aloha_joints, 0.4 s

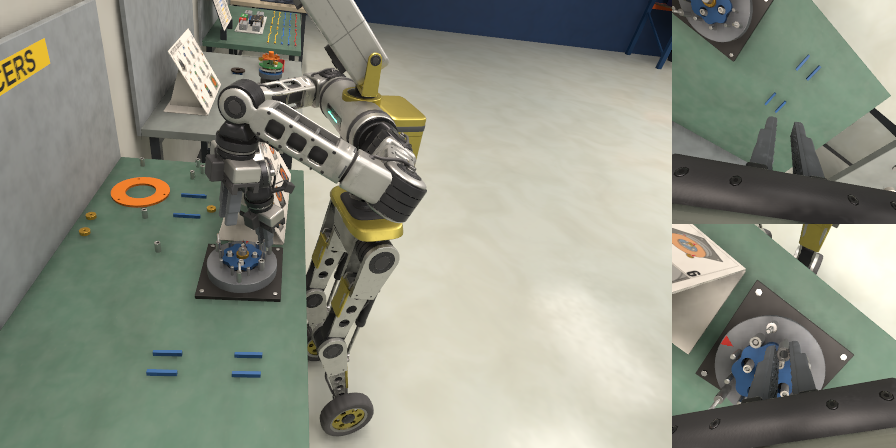R joints 89 -19 -103 72 -77 85 -127, 311 151 107, -16 -11 -98, -58 81 0, 14. L joints 121 67 -95 94 -81 107 -139, 431 383 352, 12 3 -99, -24 97 0, 18. Torso joints 474. Base. Camera 511 1076 824, -32 -76 -56, -94 31 12
[2.111, 1.171, -1.661, 1.640, -1.410, 1.872, -2.422, 0.16, 1.559, -0.329, -1.792, 1.249, -1.348, 1.475, -2.218, 0.13, 0.474, 0.000, 0.000, 0.000]

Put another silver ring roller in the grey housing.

[2.111, 1.171, -1.661, 1.640, -1.410, 1.871, -2.422, 0.16, 1.546, -0.334, -1.804, 1.236, -1.355, 1.467, -2.226, 0.00, 0.474, 0.000, 0.000, 0.000]
